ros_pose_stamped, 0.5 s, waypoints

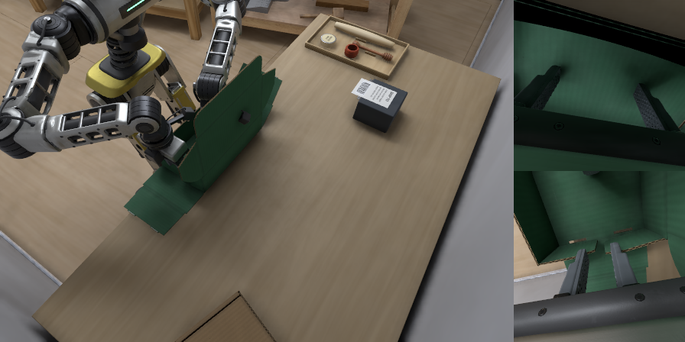R 447 -277 978, 2 13 -99, 100 -2 2, 30. L 461 -121 915, 0 0 -100, -1 -100 0, 97. Base. Camera 886 -568 1696, -30 45 -84, 84 55 0
right_pose: {position: {x: 0.4470, y: -0.2770, z: 0.9781}, orientation: {x: -0.711, y: -0.700, z: -0.052, w: 0.040}}
right_gripper: {position: 0.0295}
left_pose: {position: {x: 0.4612, y: -0.1207, z: 0.9148}, orientation: {x: 1.000, y: -0.003, z: 0.002, w: 0.000}}
left_gripper: {position: 0.0966}
base: {forward: 0.0000, left: 0.0000, turn_left: 0.000}

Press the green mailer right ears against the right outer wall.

right_pose: {position: {x: 0.4456, y: -0.2780, z: 0.9655}, orientation: {x: -0.711, y: -0.700, z: -0.044, w: 0.042}}
right_gripper: {position: 0.0244}
left_pose: {position: {x: 0.4618, y: -0.1215, z: 0.9069}, orientation: {x: 1.000, y: -0.002, z: -0.001, w: 0.001}}
left_gripper: {position: 0.0965}
base: {forward: -0.0001, left: 0.0000, turn_left: 0.000}
